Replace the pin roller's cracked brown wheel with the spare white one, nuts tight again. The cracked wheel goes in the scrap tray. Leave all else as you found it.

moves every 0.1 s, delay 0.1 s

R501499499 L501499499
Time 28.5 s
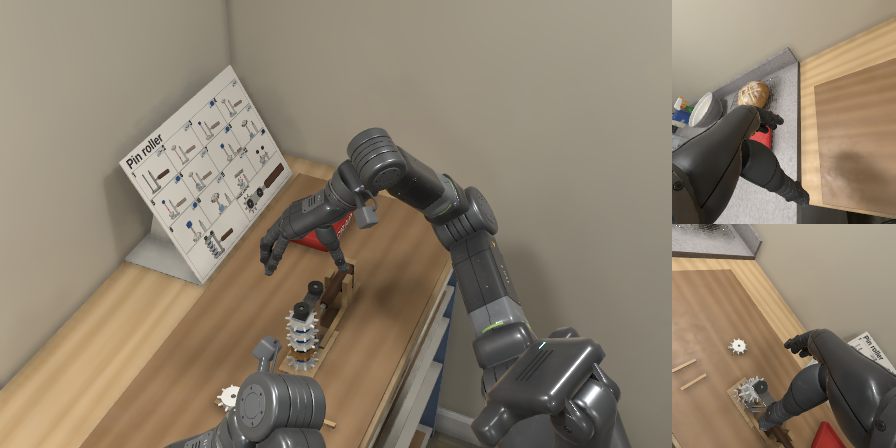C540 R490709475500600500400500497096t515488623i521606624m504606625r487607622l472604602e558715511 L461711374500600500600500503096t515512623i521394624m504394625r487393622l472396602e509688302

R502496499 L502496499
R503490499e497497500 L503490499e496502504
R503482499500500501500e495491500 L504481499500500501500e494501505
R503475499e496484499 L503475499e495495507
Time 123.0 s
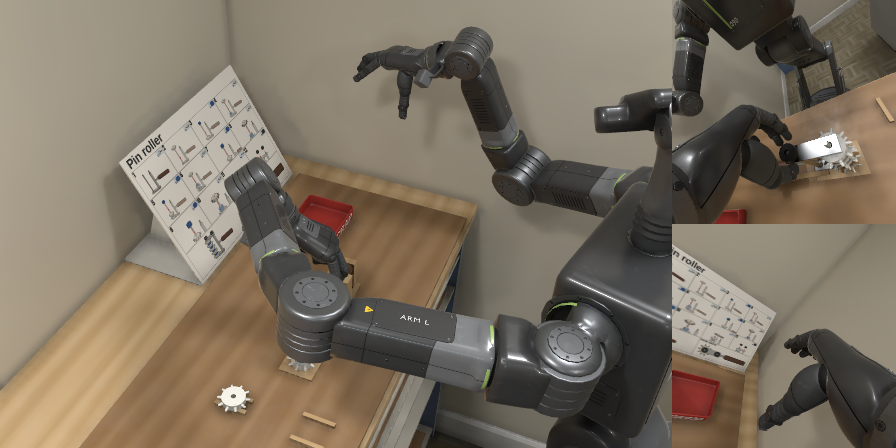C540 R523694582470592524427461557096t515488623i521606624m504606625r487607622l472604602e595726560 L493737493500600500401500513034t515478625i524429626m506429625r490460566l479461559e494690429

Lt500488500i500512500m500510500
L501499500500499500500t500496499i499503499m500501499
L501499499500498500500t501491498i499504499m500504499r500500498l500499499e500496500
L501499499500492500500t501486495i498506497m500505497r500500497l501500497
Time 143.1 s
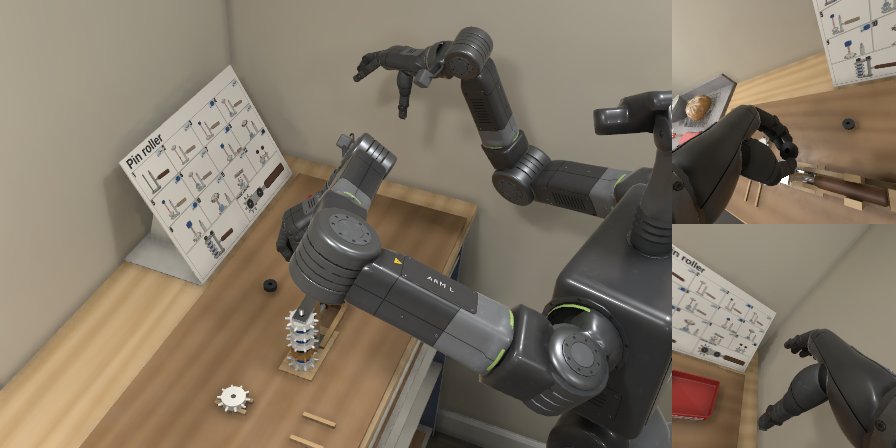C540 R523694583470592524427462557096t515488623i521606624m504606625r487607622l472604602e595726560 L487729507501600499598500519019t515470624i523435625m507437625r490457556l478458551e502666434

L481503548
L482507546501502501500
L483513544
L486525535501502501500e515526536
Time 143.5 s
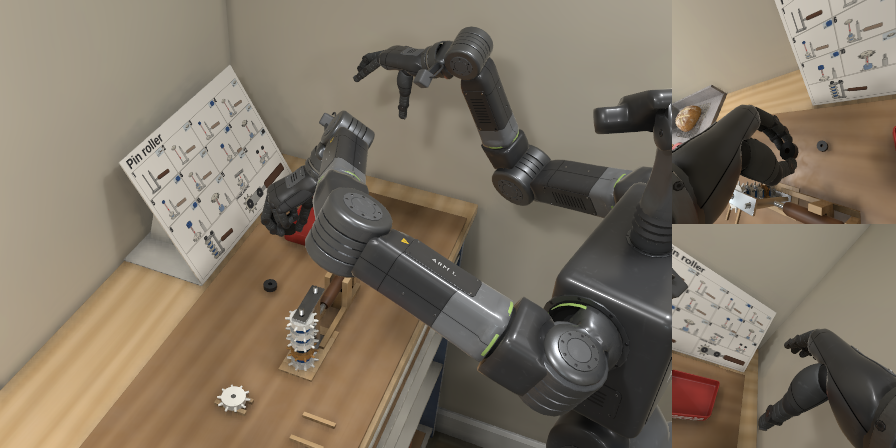C540 R523694583470592524427462557096t515488623i521606624m504606625r487607622l472604602e595726560 L479731526500600499599500517019t515470624i523435625m507437625r490457556l478458551e507672452

L490536525500502501500e513527527
L494545512500502501500e505529517
L497550503501502501500e500529509
L499552498501502501500e498528503
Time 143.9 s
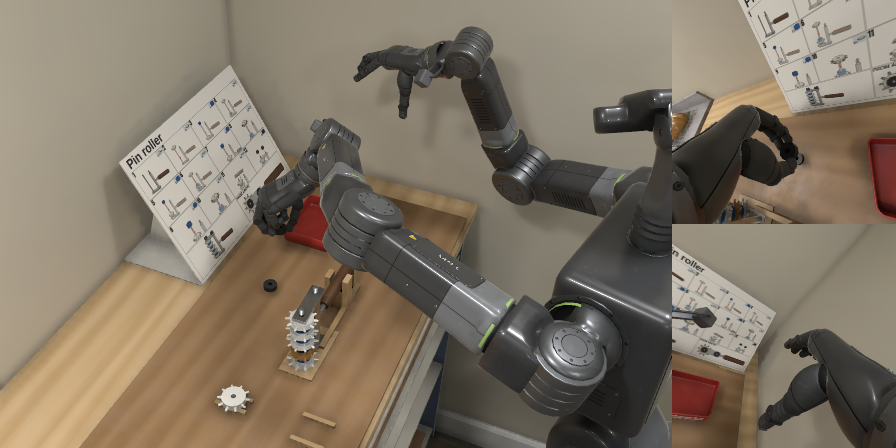C540 R523694583470592524427462557096t515488623i521606624m504606625r487607622l472604602e595726560 L475745538500600499599500514019t515470624i523435625m507437625r490457556l478458551e512682464

L500548498501502500500e500526504
L501540499
L501529499501501500500
L501519499
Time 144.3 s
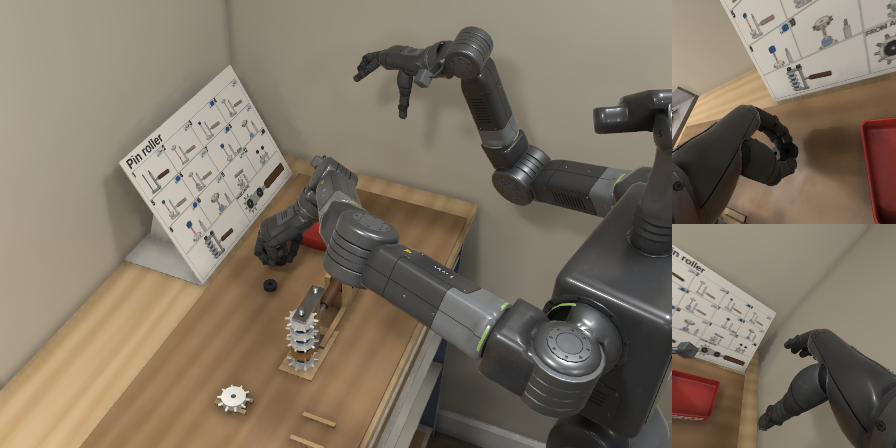C540 R523694583470592524427461557096t515488623i521606624m504606625r487607622l472604602e595726560 L474764538500600500599500511019t515470624i523435625m507437625r490457556l478458551e511693465

L500511498
L500505498
hold
hold
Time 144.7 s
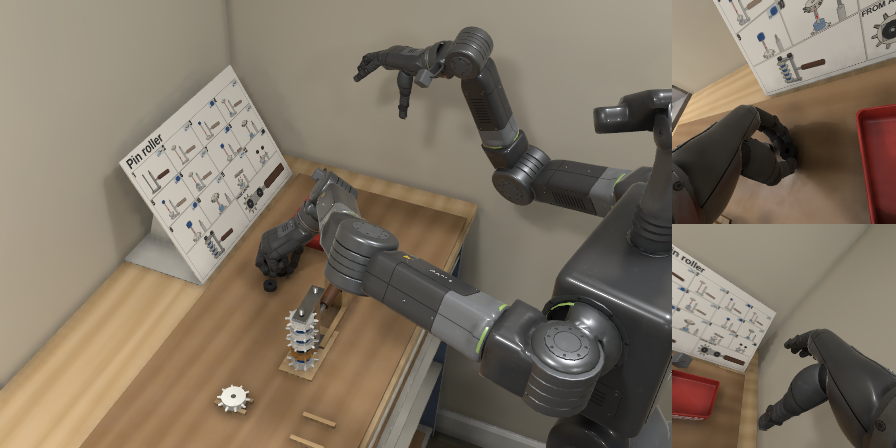C540 R523694583470592524427462557096t515488623i521606624m504606625r487607622l472604602e595726560 L474771538500600500599500511019t515470624i523435625m507437625r490457556l478458551e512697466

hold
hold
hold
L500499498
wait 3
Lt501491498i499505499m500503499
Lt499500500i500501500m500501500
Lt500501500i500499500m500499500
Lt500501500i500498500m500498500
Lt500502500i500498500m500497500
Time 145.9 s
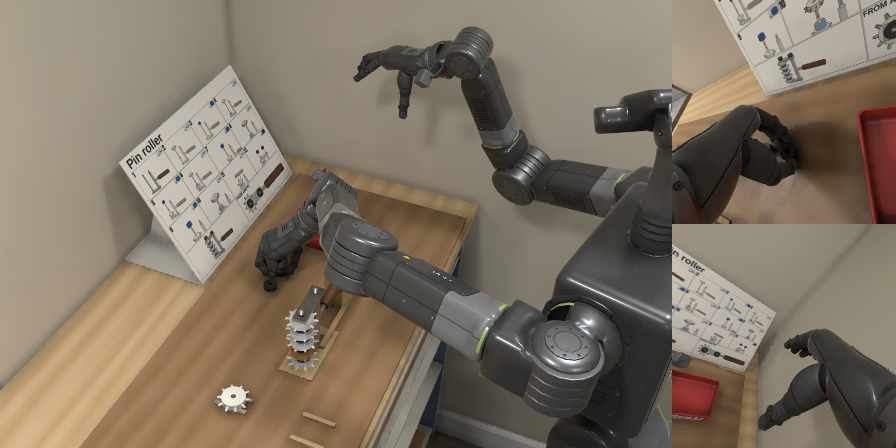C540 R523694583470592524427462557096t515488623i521606624m504606625r487607622l472604602e595726560 L474770538500600500599500511021t515472625i523434625m507436625r490457556l478458551e511697465

Lt500502500i500497500m500497500
Lt500509500i500492500m500491500r500501504l501502502
Lt500509500i500492500m500490500l500501503
Lm500492500r500502507l501502506
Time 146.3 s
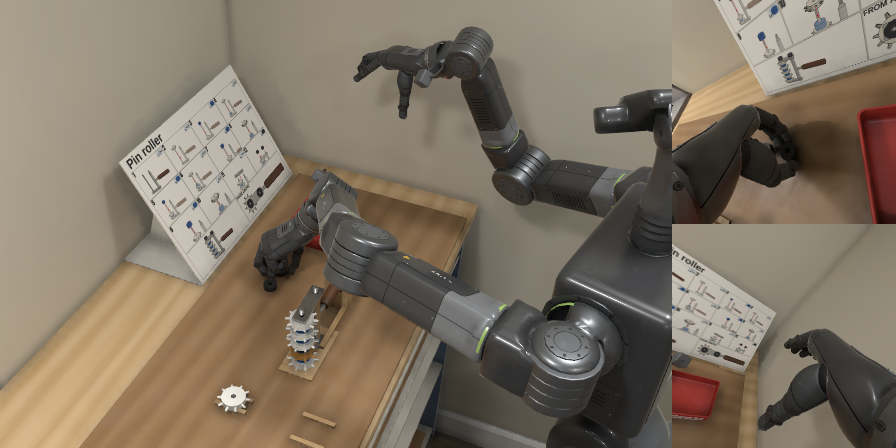C540 R523694583470592524427462557096t515488623i521606624m504606625r487607622l472604602e595726560 L474771538500600500599500511029t515475625i523430625m507432625r490457556l478458551e511697465

Ll500501504
Lr500500503
Lr500500502l500500502
Lr500500502
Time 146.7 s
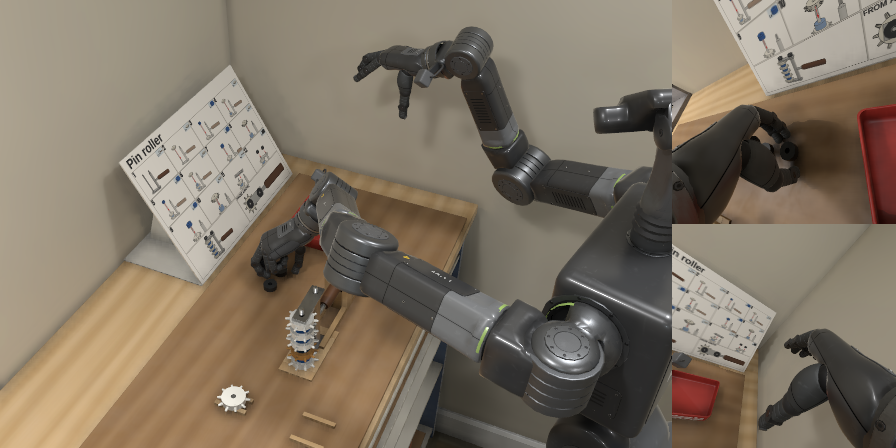C540 R523694583470592524427462557096t515488623i521606624m504606625r487607622l472604602e595726560 L474771538500600500599500511043t514482624i523424625m507424625r490459564l478460557e511697465

Ll501500502
L500493498500501500500r500500502
L500484498500502500500l501500501
L500471499500503500500
L501459499500505500500
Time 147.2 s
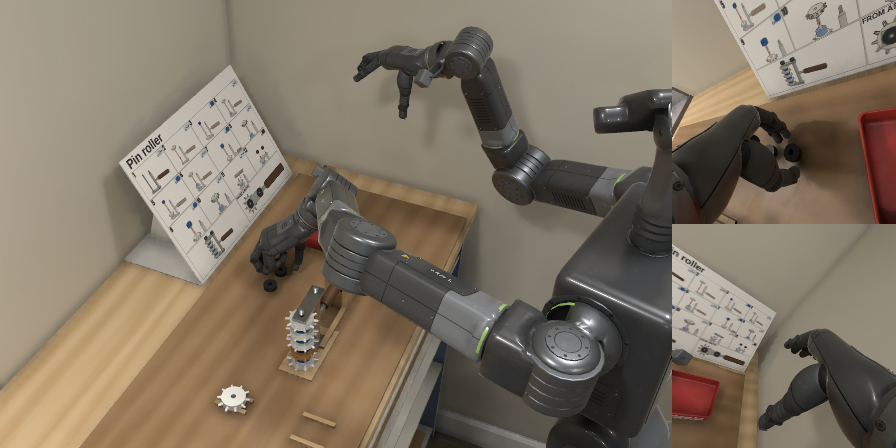C540 R523694583470592524427462557096t515488623i521606624m504606625r487607622l472604602e595726560 L474767538500600500600500509043t515482624i523424625m507424625r490459566l479460559e511695464

L501450499500507500500r500501500e495470489
L501447498500507500500e497468489
L501447494500507500500e496469485
L503447489500508500500e494469480
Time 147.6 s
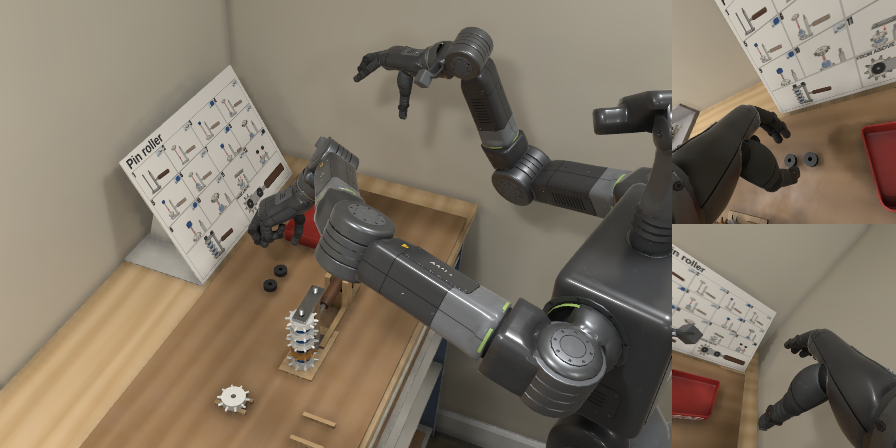C540 R523694583470592524427462557096t515488623i521606624m504606625r487607622l472604602e595726560 L474747537500600500600500500043t515482624i523424625m507424625r490460566l479460559e509684460

L507457477499509500500e489473469
L511468464500509500500e485474457
L514481453500509500500e483480449
L515490448500508499500e485484446
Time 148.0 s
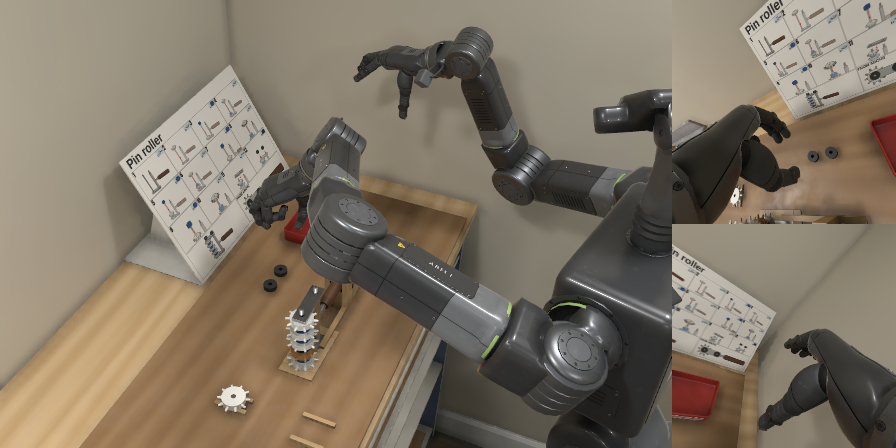C540 R523694583470592524427462557096t515488623i521606624m504606625r487607622l472604602e595726560 L477731527499600500599501488043t515482624i523424625m507424625r490460566l479460559e505671447

L515495447500507499500
L516497446500507499500
L516498447499507500500
L516497448499507500500
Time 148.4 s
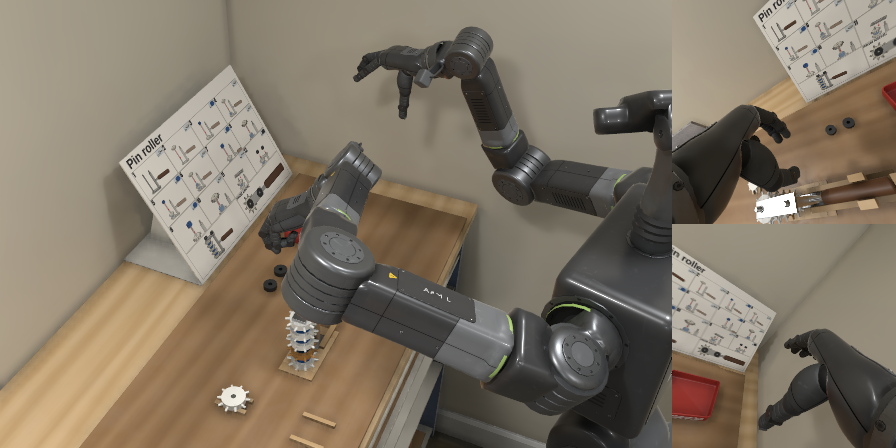C540 R523694583470592524427462557096t515488623i521606624m504606625r487607622l472604602e595726560 L484729506499600501597501477043t515482624i523424625m507424625r490460566l479460559e499666424

L514500453499507499500e499502451
L512504461499507499500e501504459
L508514474499506499500e499509472
L505525487500506500500e497514486
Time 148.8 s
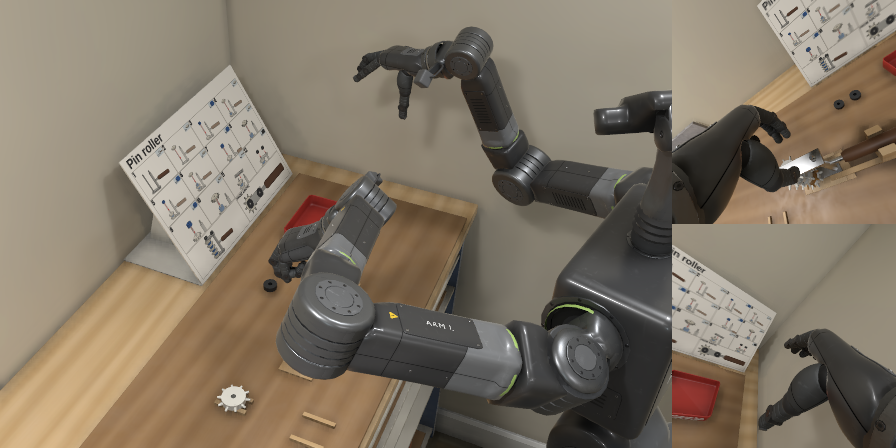C540 R523694582470592524427462557096t515488623i521606624m504606625r487607622l472604602e595726560 L489730488499600500594501467043t515482624i523424625m507424625r490460566l479460559e499667404

L502529496500505500500e496514497
L501525499
L501514500
hold
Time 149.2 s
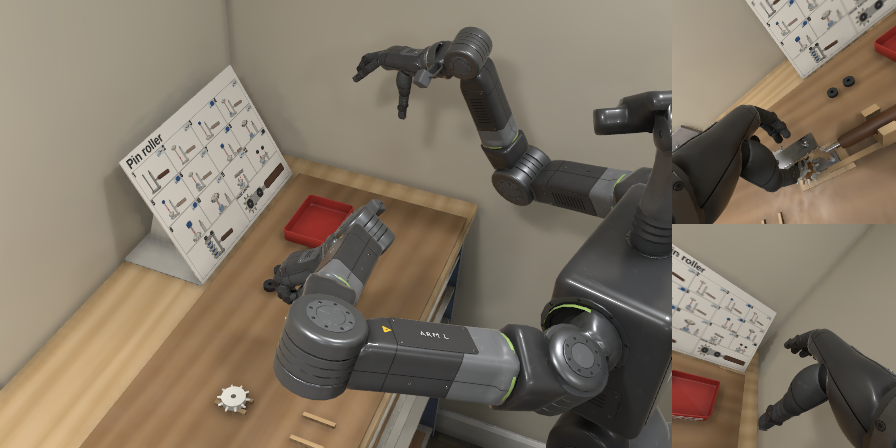C540 R523694583470592524427462557096t515488623i521606624m504606625r487607622l472604602e595726560 L489741486499600500593501462043t515482624i523424625m507424625r490460566l479460559e497672401

L502500500500500500500
hold
hold
hold
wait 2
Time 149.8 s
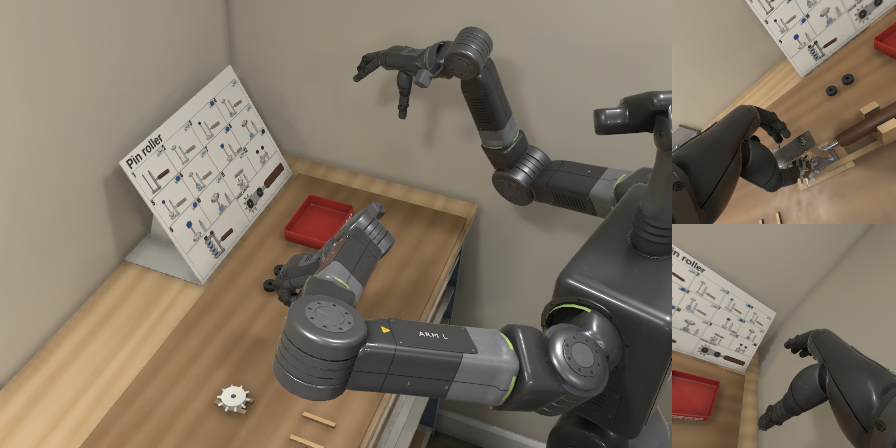C540 R523694582470592524427462557096t515488623i521606624m504606625r487607622l472604602e595726560 L490742486500600500593500462043t515482624i523424625m507424625r490460566l479460559e497673401

L502499501
hold
hold
hold
L501498500500501500500t500494500i500506500m500506500
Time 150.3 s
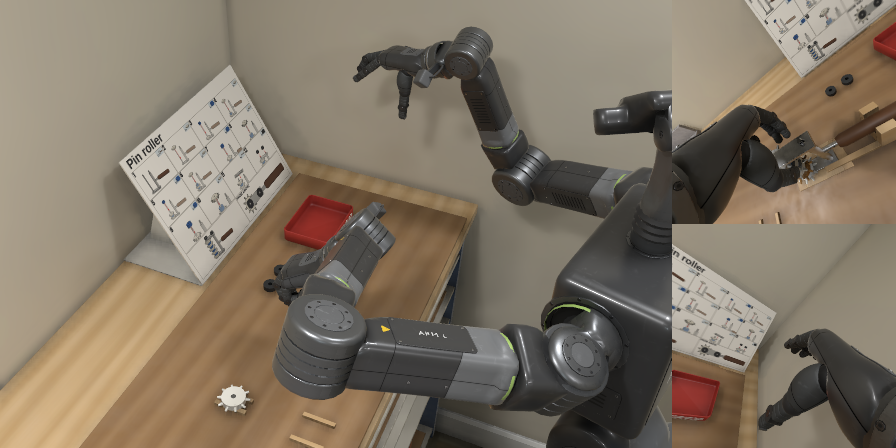C540 R523694582470592524427462557096t515488623i521606624m504606625r487607622l472604602e595726560 L490742486500600500593500462043t515482624i523424625m507424625r490460566l479460559e497673401

Lt500488500i500511500m500511500
L501497500t500488500i500512500m500512500
Lt500489500i500512500m500512500
Lt501499499i500500499m500500499
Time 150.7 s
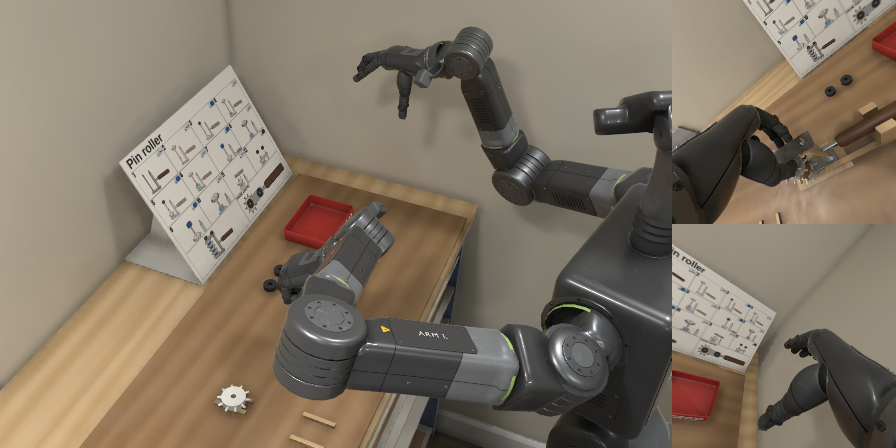C540 R523694582470592524427462557096t515488623i521606624m504606625r487607622l472604602e595726560 L490741486500600500592500461024t514473625i524434626m507434626r490460566l479460559e497673401

Lt501490496i499503498m499502497r500499498l500500499
Lt502480493i499506497m499506496r500500497l500500497
Lt502477492i499510497m499509496
Lt502479493m500510497r500500497
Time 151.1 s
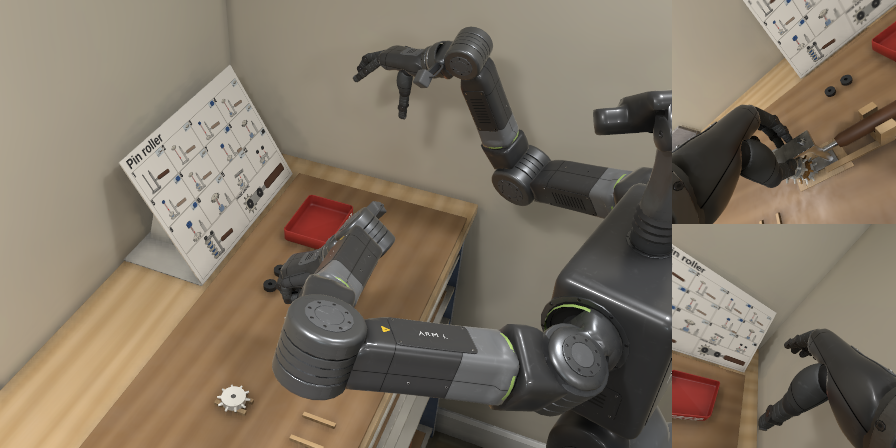C540 R523694582470592524427462557096t515488623i521606624m504606625r487607622l472604602e595726560 L490741486500600500592500461021t515471624i524435625m506434624r490460564l479460557e497673401

L501498500i498512497m500511496r500500497l501499498
L501495500l501499498
L501493500t502479493r500500497l501499498
L501492499l500500498
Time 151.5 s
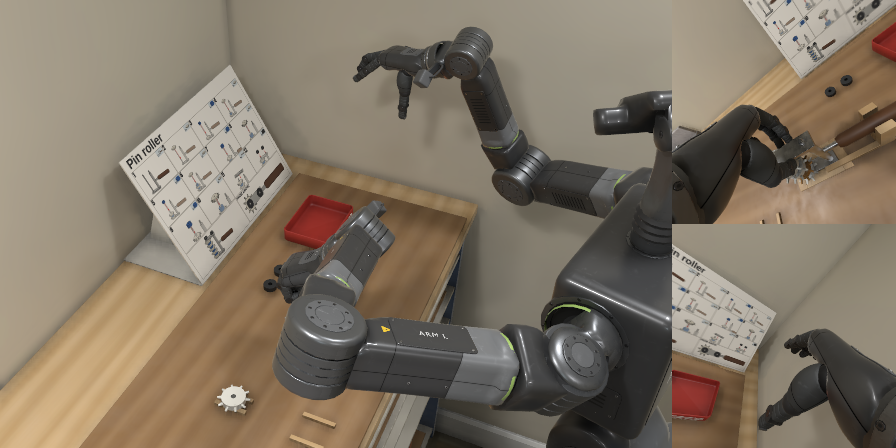C540 R523694582470592524427462557096t515488623i521606624m504606625r487607622l472604602e595726560 L490740486500600500592500461021t515471624i523435625m507435624r490460561l479460555e497673401

L501492499
L501492500r500499497l500500498
L501492500
L501492500
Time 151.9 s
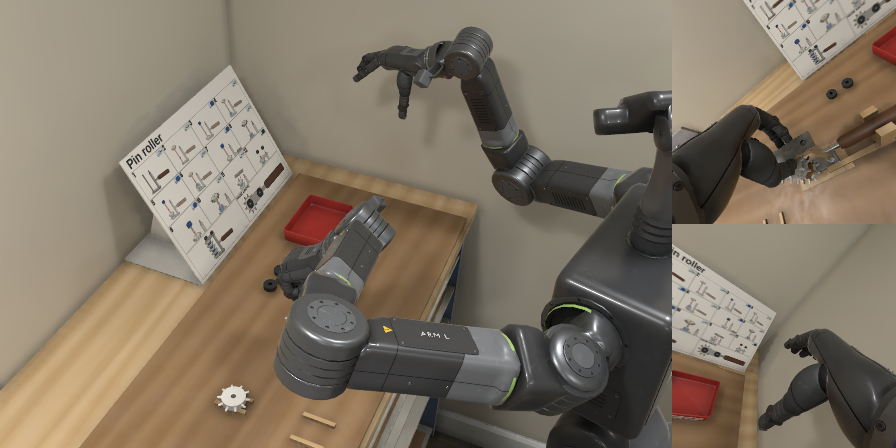C540 R523694582470592524427462557096t515488623i521606624m504606625r487607622l472604602e595726560 L490738486500600500592500461021t515471624i523435625m507435624r490460558l479459553e498672400

L501492500r500499499l500499499
hold
hold
Lr500499499
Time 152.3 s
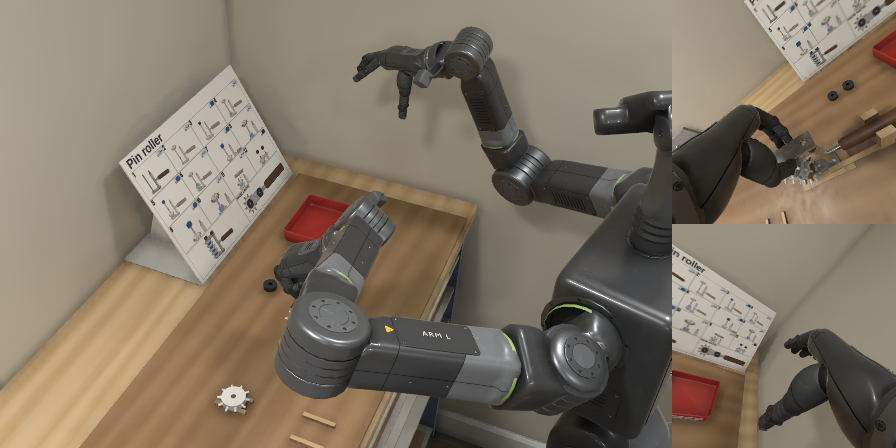C540 R523694582470592524427462557096t515488623i521606624m504606625r487607622l472604602e595726560 L490736486500600500592500461021t515471624i523435625m507435624r490458556l478458551e498671400

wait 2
L502489499
L502480497
L502478488e506491486
L502485477
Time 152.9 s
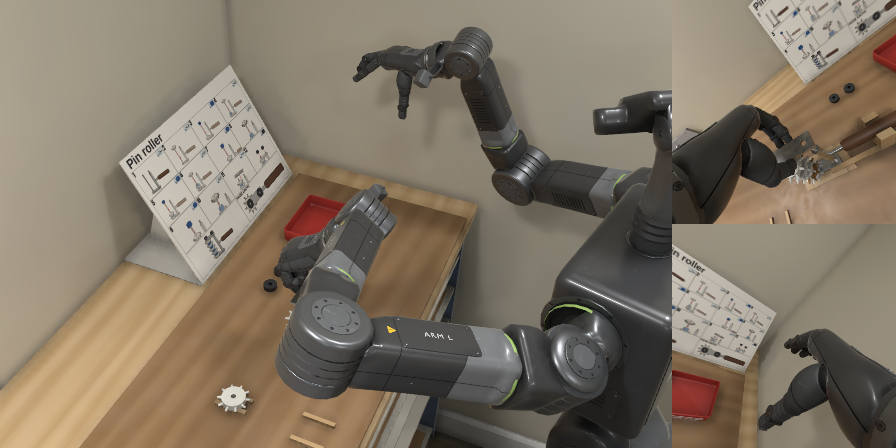C540 R523694583470592524427462557096t515488623i521606624m504606625r487607622l472604602e595726560 L490731486500600500592500461021t515471624i523435625m507435624r490458556l478458551e498670399

L503492463
L503499452
L503502447
L504503446
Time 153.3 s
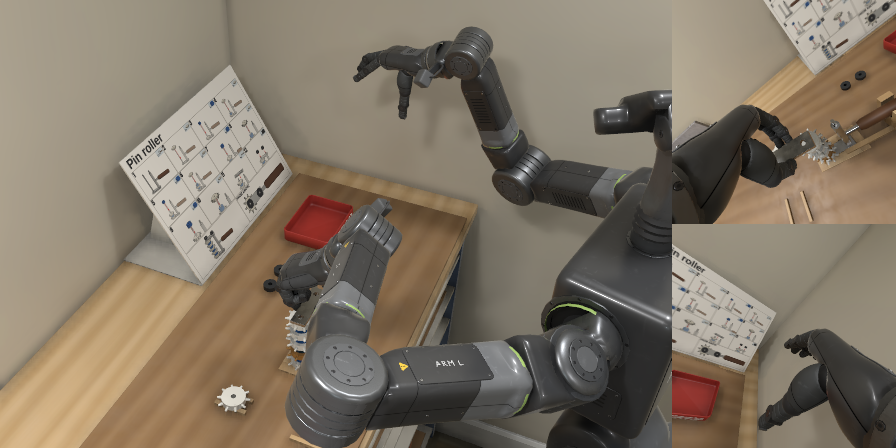C540 R523694582470592524427462557096t515488623i521606624m504606625r487607622l472604602e595726560 L491729470499600500592501461021t515471624i523435625m507435624r490458556l478458551e502672384

L505506447
L504510450
L503521458
L503534468
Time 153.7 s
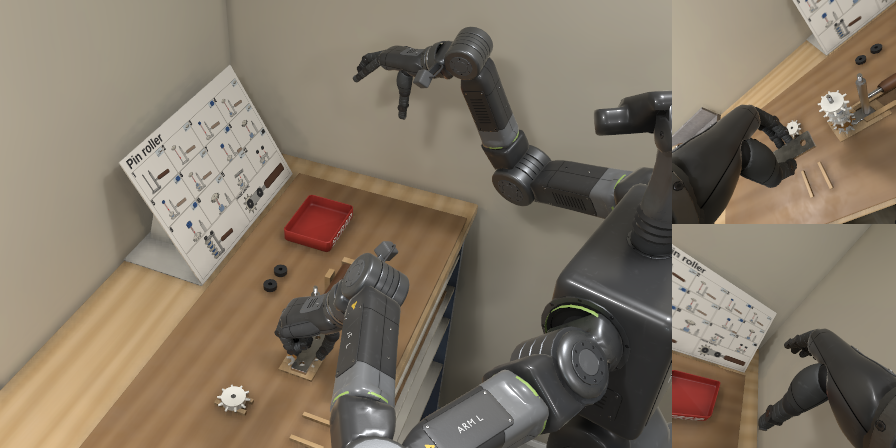C540 R523694582470592524427462557096t515488623i521606624m504606625r487607622l472604602e595726560 L492733448500600501592501461021t515471624i523435625m507435624r490458556l478458551e512686362

L503545483
L502550493
L501552499
L500549500
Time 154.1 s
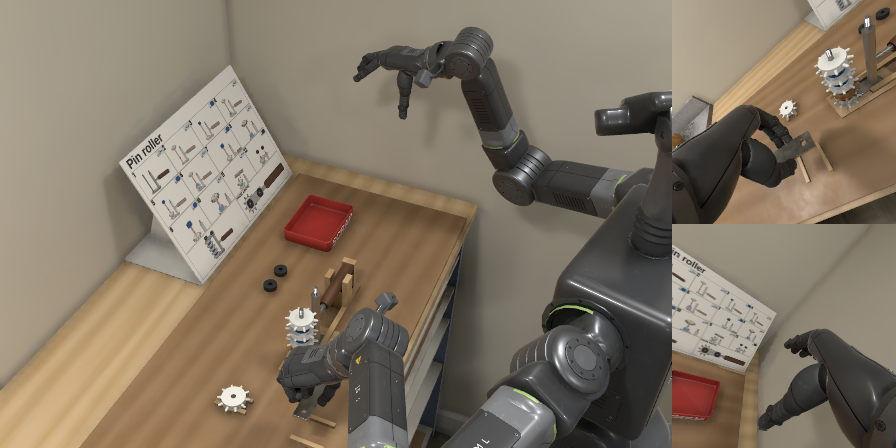C540 R523694582470592524427461557096t515488623i521606624m504606625r487607622l472604602e595726560 L493752442500600500592500461021t515471624i523435625m507435624r490458556l478458551e519696353

L501540500
L501531500
L501520501
L501512501
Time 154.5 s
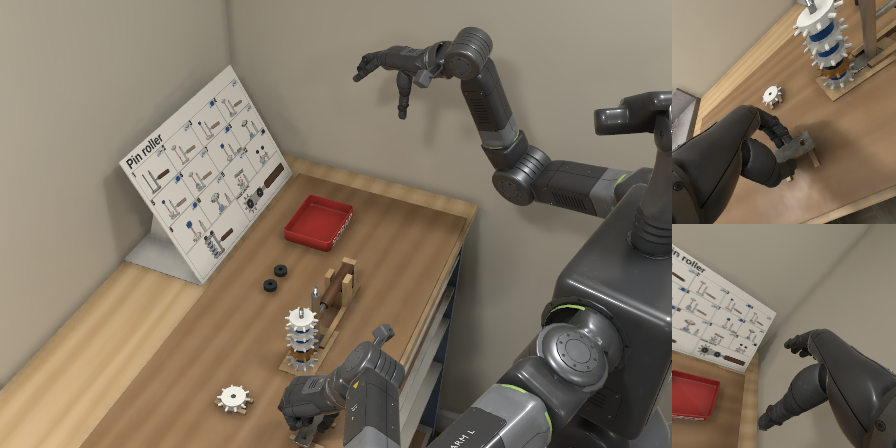C540 R523694582470592524427462557096t515488623i521606624m504606625r487607622l472604602e595726560 L492768442500600500592500461021t515471624i523435625m507435624r490458556l478458551e516697355

hold
L501500500
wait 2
Lt501489497i500506498m499505498
Lt501500500i500501500m500501500
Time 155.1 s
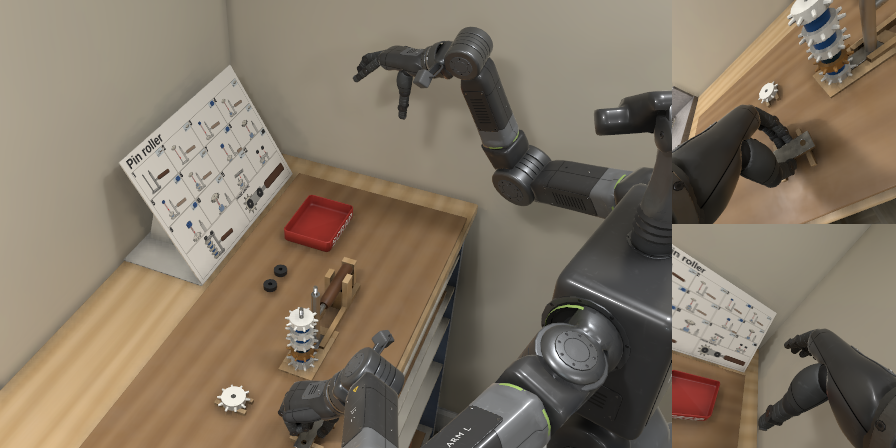C540 R523694582470592524427462557096t515488623i521606624m504606625r487607622l472604602e595726560 L492770442500600500592500461021t515471624i523435625m507435624r490458556l478458551e515697356

Lt500501500i500499500m500499500
Lt500501500i499498500m500498500
Lt500501500i500497500m500497500
Lt500502500i500497500m500497500
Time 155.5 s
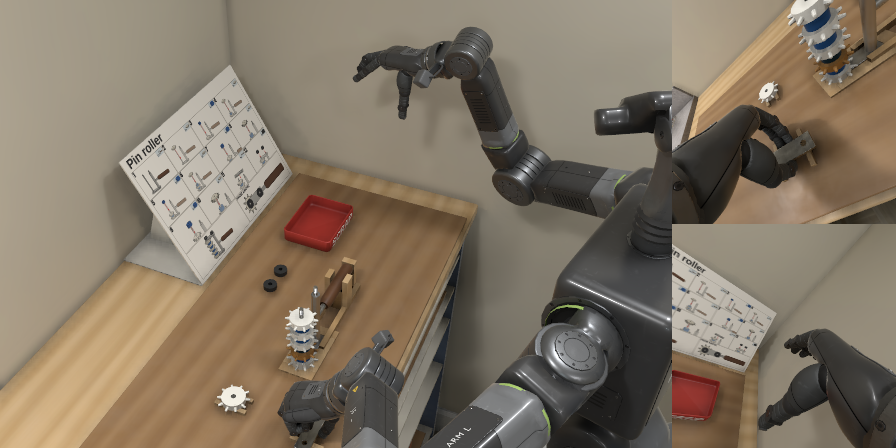C540 R523694582470592524427462557096t515488623i521606624m504606625r487607622l472604602e595726560 L492770442500600500592500461025t515473624i523434625m507434625r490458556l478458551e515697356

Lt500508500i500493500m500493500r500500503l500501501
Lt500507500i500494500r500501504l501502505
Lr500502508l500501504
Ll500501503
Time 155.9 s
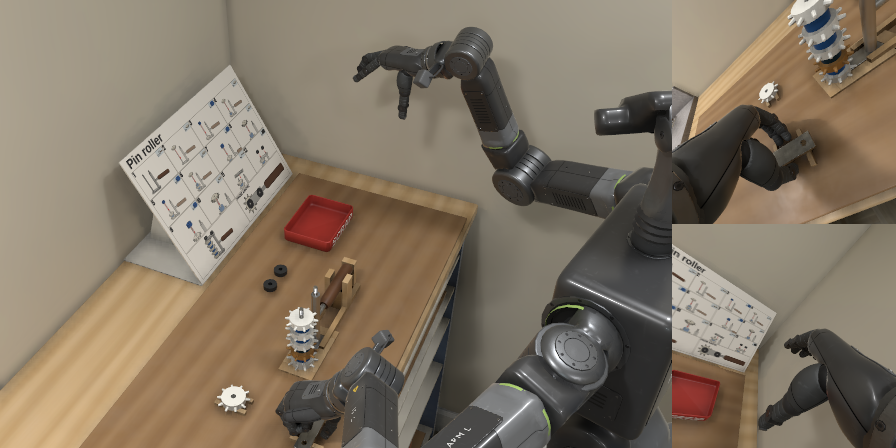C540 R523694582470592524427462557096t515488623i521606624m504606625r487607622l472604602e595726560 L492770442500600500592500461037t515479624i523428625m507427625r490458558l478459553e515697356

Ll500500502
Lr500500502
L502496501r500500502l500500502
L502490501
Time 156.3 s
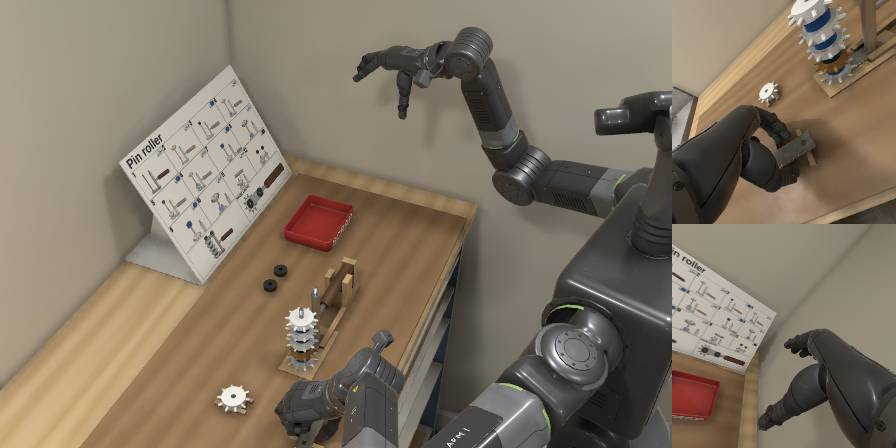C540 R523694582470592524427462557096t515488623i521606624m504606625r487607622l472604602e595726560 L492770442500600500592500461040t515481624i523426625m507426625r490460564l478460556e515697356

L501482500l500500502
L501476500
L501476500l501501502
L501481501
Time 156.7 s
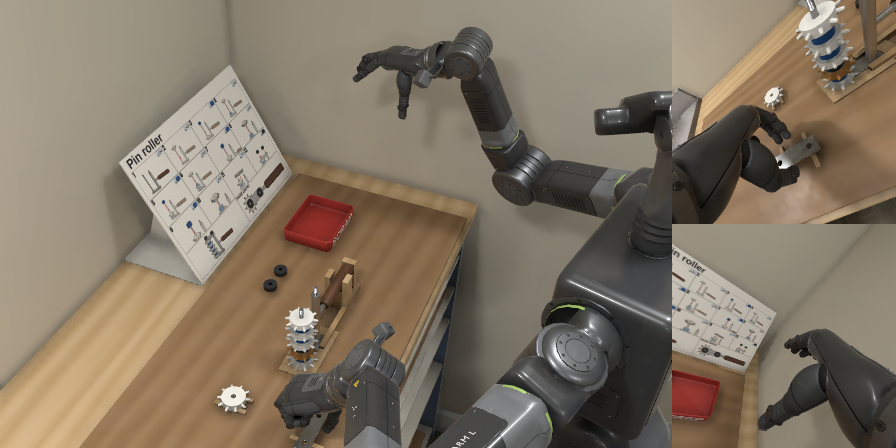C540 R523694582470592524427462557096t515488623i521606624m504606625r487607622l472604602e595726560 L492764442500600500592500461040t515481624i523426625m507426625r490460566l478460558e517697355

L501488501
hold
L501497500
hold
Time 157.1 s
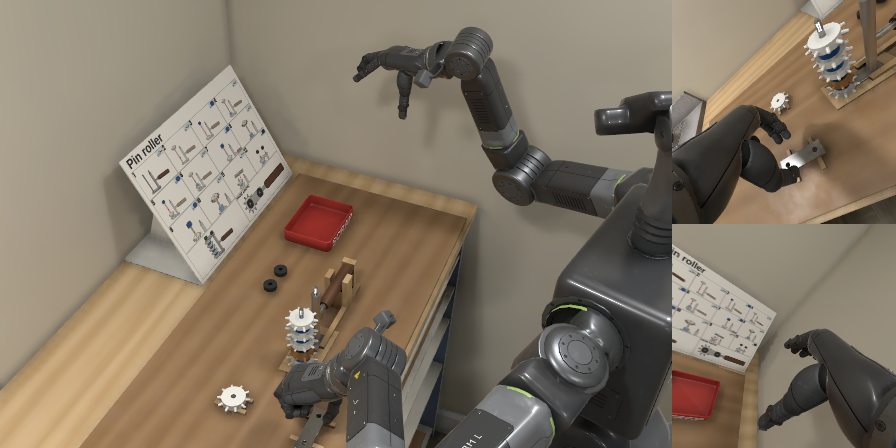C540 R523694582470592524427461557096t515488623i521606624m504606625r487607622l472604602e595726560 L492759442500600500592500461040t515481624i523426625m507426625r490460566l479461560e518697354

hold
L502499501i500499500
Lt500503501i500495501m499504499
Lt500513502i497485502m498519487
Lt500523501i495475500m499527471
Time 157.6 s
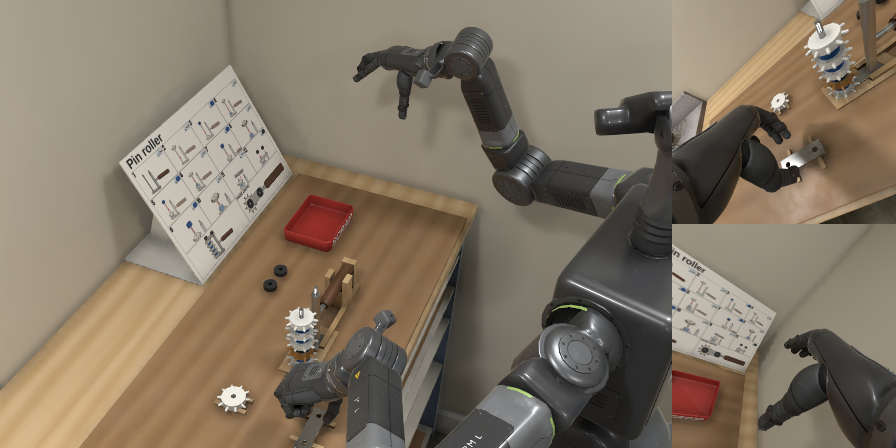C540 R523694582470592524427461557096t515488623i521606624m504606625r487607622l472604602e595726560 L493759442500600500592500461041t515481624i523425626m506426625r490460566l479461560e518697354

Lt501527498i495475497m501525456
Lt501520497i495483496
Lm501502481
Lt500504499i497497499m500500492
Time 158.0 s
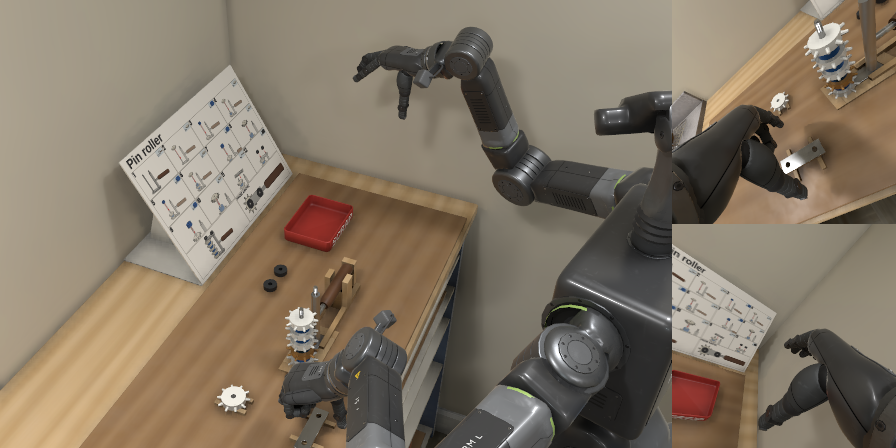C540 R523694582470592524427461557096t515488623i521606624m504606625r487607622l472604602e595726560 L493759442500600500592500461067t515508624i518397625m506456583r490460566l479461560e518697354

hold
hold
hold
L501490500t500496501i500509502
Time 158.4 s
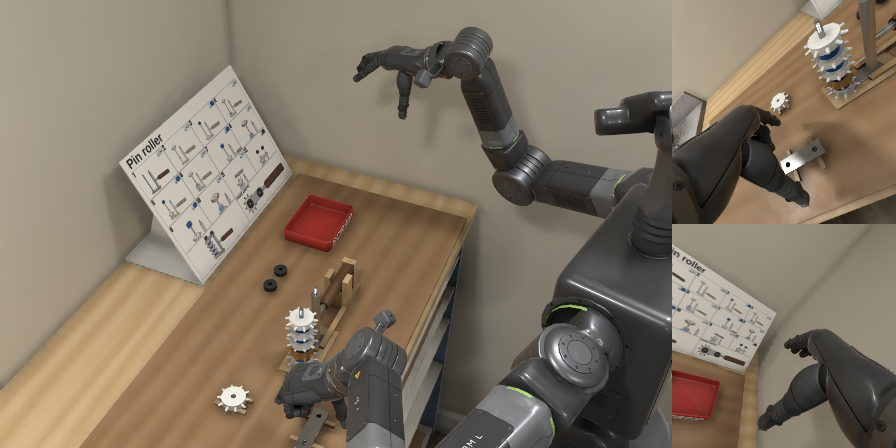C540 R523694582470592524427461557096t515488623i521606624m504606625r487607622l472604602e595726560 L493759442500600500592500461072t515512623i515394623m506456575r490460566l479461560e518697354

L501479500t500491502i500515502
L501465501t500489501i500516501
L501456502t500487500i500512500
L500451507t500489500i500504500
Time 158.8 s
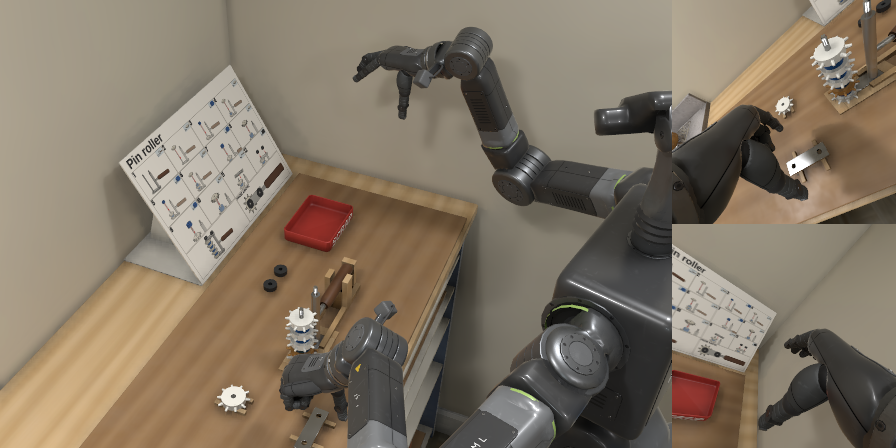C540 R523694582470592524427462557096t515488623i521606624m504606625r487607622l472604602e595726560 L492751442500600500592500461057t515504625i515408626m506456575r490460566l479461560e519697353

L499453515t500499500i500503500
L497461528502500499500t500491501i501511500m500500498r500500499l500499499
L495473540505501497500t500498500i500501500m500500499r499500500l500499500
L494485548506502497500t500488500i501508500m500500498r500500499l500500499
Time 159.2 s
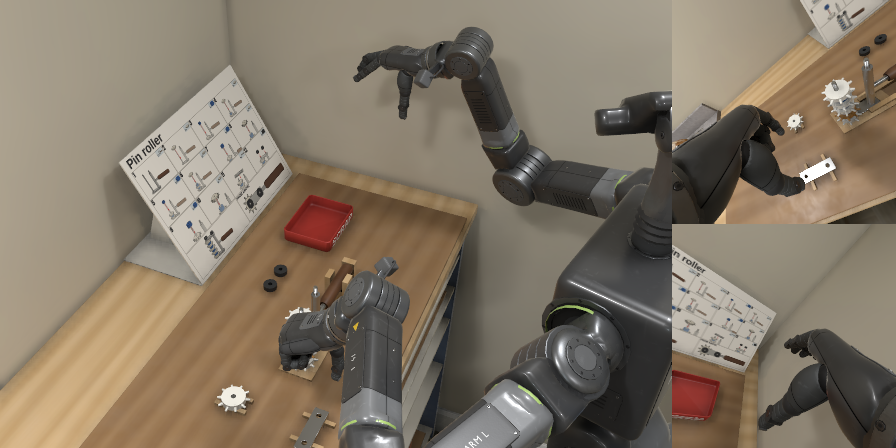C540 R523694582470592524427461557096t515488623i521606624m504606625r487607622l472604602e595726560 L492733448500600501592501461046t515496625i515415625m506456574r490460566l479461560e514691358

L494492551506502497500t500500499i500495500m500500501r500500501l500500501
L494495550506501498500
L494496547506501498500
L496504536505501499500
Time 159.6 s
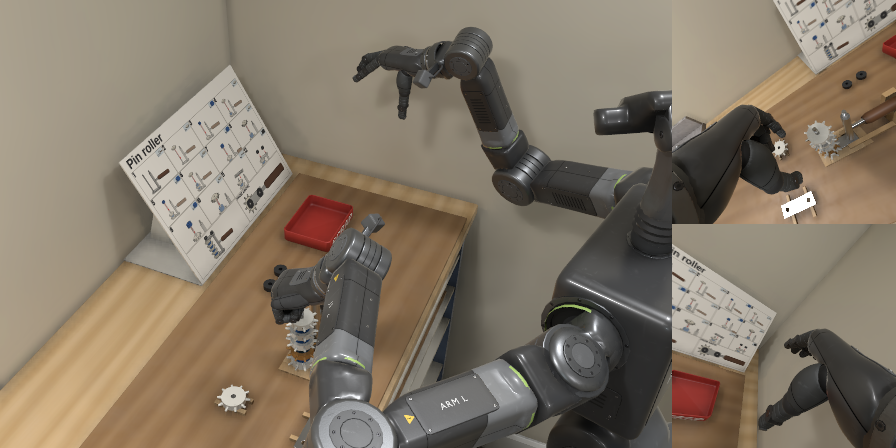C540 R523694582470592524427462557096t515488623i521606624m504606625r487607622l472604602e595726560 L489729468505599509591500459039t515490624i515416626m506456574r490460566l479461560e504683374

L498513525504500499500
L500524511
L501530503
L501527500
